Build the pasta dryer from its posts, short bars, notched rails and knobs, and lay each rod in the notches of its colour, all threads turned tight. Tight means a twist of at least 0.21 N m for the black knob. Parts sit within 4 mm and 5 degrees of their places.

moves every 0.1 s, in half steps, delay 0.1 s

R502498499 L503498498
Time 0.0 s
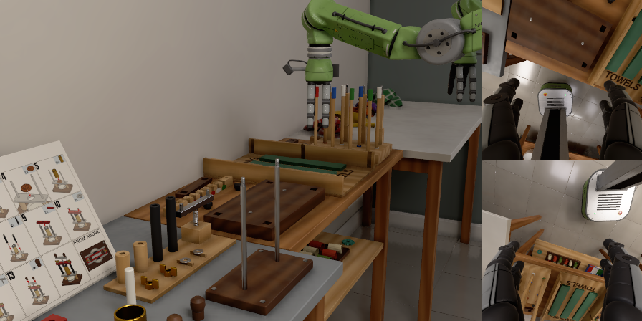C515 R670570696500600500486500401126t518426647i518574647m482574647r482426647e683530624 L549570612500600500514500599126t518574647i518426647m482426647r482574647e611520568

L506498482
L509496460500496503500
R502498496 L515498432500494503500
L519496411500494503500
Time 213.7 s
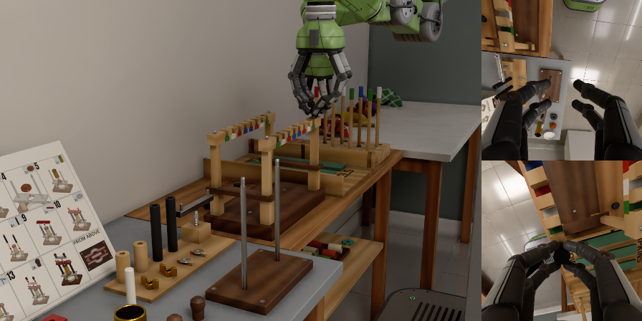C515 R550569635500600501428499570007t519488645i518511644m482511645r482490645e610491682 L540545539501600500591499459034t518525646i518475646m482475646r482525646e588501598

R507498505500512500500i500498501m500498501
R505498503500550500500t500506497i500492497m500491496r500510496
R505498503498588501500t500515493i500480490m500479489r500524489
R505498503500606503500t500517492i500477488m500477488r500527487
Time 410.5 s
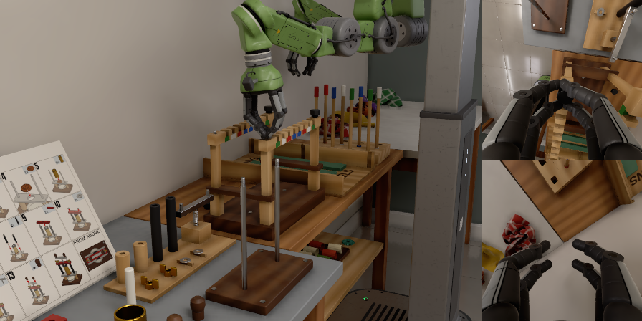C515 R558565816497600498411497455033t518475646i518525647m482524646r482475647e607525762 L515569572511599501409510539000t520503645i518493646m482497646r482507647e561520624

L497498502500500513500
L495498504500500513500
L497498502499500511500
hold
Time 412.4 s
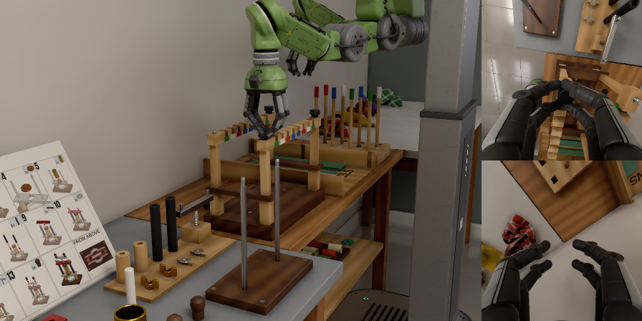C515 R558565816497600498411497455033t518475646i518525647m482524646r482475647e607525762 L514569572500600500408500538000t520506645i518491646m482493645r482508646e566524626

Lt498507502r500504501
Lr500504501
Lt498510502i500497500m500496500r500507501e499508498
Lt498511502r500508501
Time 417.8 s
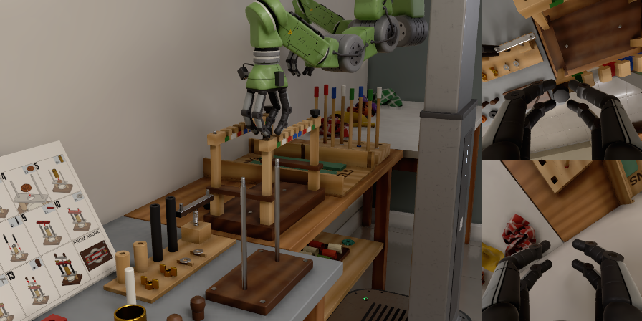C515 R558565816497600498411497455033t518475646i518525647m482524646r482475647e607525762 L514568572500600500569500572019t519518646i518483646m482483646r482517646e564531625

L503498500500436500500t500499501i500501501m500501501r500499501
Lt500497501i500502501m500502501r500497501
L502498499500500500500t500498502i500501502m500501502r500499502
L503500500500514500500t500495500i500504500m500504500r500496500
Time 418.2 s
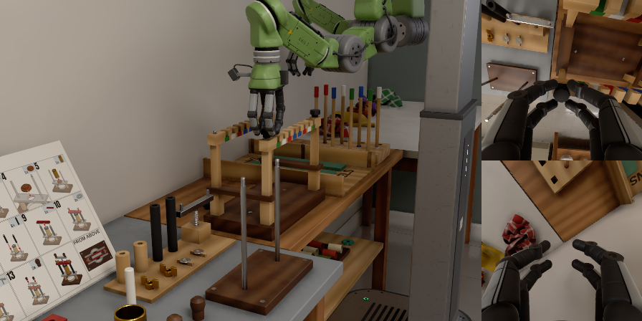C515 R558565816497600498411497455033t518475647i518525647m482524646r482475647e607525762 L514568572500600500538500593013t519514647i518486646m482486646r482513647e564531625

L503500500500550500500t500497499i500504499m500504499r500495499
L503500500500586500500t500488494i500517492m500517492r500482492
L502498499500606500500t500489495i500515493m500515493r500484493
L503498500500610500500t500490496i500515494m500514494r500486493
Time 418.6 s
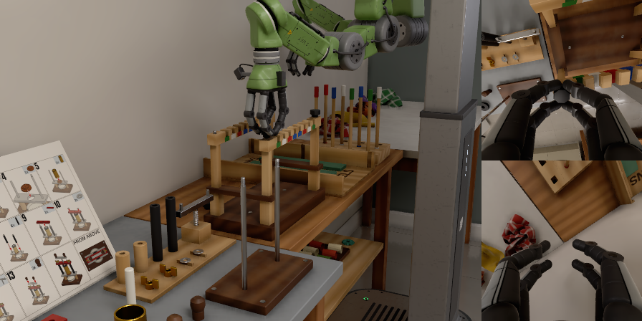C515 R558565816497600498411497455033t518475647i518525647m482524646r482475647e607525762 L514569572500600500573500568000t519507644i518493644m482494644r482506645e565529625

L503498500498610501500i500512494e502492503
L503498500498610501500i500512495m500512495r500487494e501500502
L503498500500610500500t499494498i500510496m500510496r500489495e500502500
L503498500500608500500t499496498i500508497m500508497r500491496e499502498
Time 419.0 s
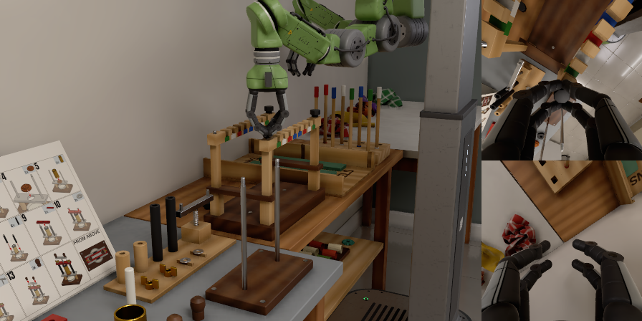C515 R558565816497600498411497455033t518475646i518525647m482524646r482475647e607525762 L514569572500600500600500495000t519506645i518494645m482494645r482506645e565527626

L502498499500610500500t499497499i500507498m500506498r500493497e499502498
L502498499500610500500t500498499i500505498m500504498r500495498e500498500
L503498500500610500500t500499500i500503499m500503499r500497499e500498500
L503500500500610500500t499500500i500502499m500502499r500498499e501500502
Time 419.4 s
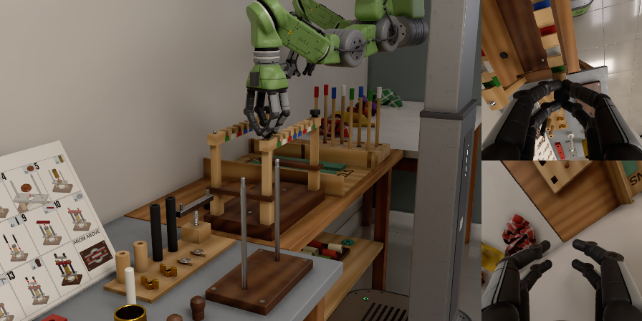C515 R558565816497600498411497455033t518475646i518525647m482524646r482475647e607525762 L514568572500600500566500425000t519506645i518493645m482494645r482507646e565527626

L503500500500610500500t499500500i500501500m500501500r500499499e500502500
L503500500500610500500t500501500i500500501m500500501r500499500e500502500
L502500499500610500500m500499500e501500502
L502500499498610501500i500499500m500499500r500499500e501500502
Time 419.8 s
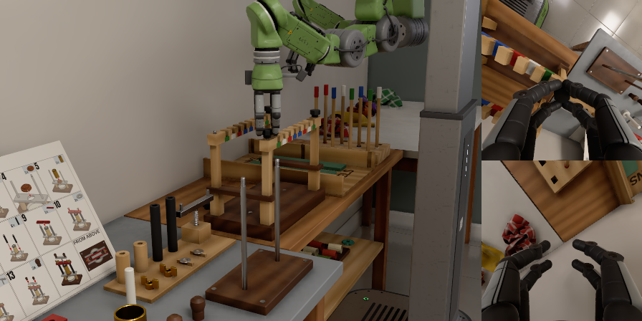C515 R558565816497600498411497455033t518475647i518525647m482524646r482475647e607525762 L514568572500600500492500400000t519507645i518493646m482494646r482508646e565527626

L502500499498610501500t499501501r500499500e501502502
L503500500500610500500r500500499e500504500
L503500500500610500500r500499499e500502500
L503500500500610500500i500501500r500498500e501500502
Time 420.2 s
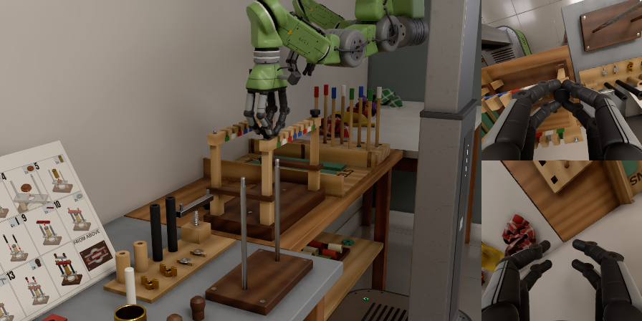C515 R558565816497600498411497455033t518475646i518525647m482524646r482475647e607525762 L514568572500600500423500436001t518508646i518491646m482493645r482509646e565527626

L502500499500610500500r500498500e501498502
L502500499500610500500m500499501e501500502
L503500500498610501500r500499500e501502502
L503500500498610501500e502502503
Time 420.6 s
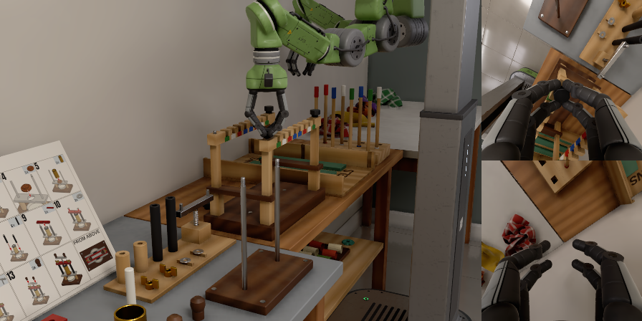C515 R558565816497600498411497455033t518475646i518525647m482524646r482475647e607525762 L514568572500600500401500511001t518508646i518491646m482492646r482508646e565527626

L502500499500608500500e501500502
L502500499500602500500
L503500500500566500500
L503500500500526500500i500501500
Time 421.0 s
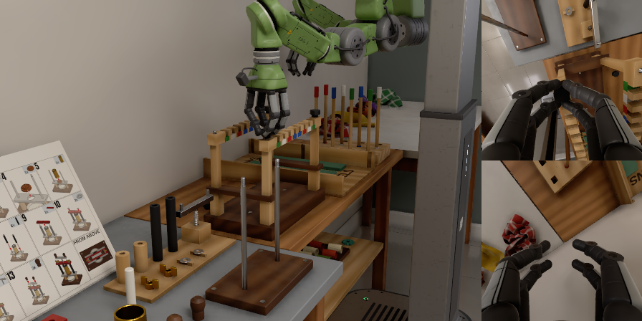C515 R558565816497600498411497455033t518475647i518525647m482524646r482475647e607525762 L514568572500600500434500575002t518508646i518491646m482492646r482508647e565526626

hold
hold
Li500500499m500499500
L502500499500498500500t500503500i500497500m500496500r500502500
L502500499500492500500t500508500i500492500m500491500r500508500
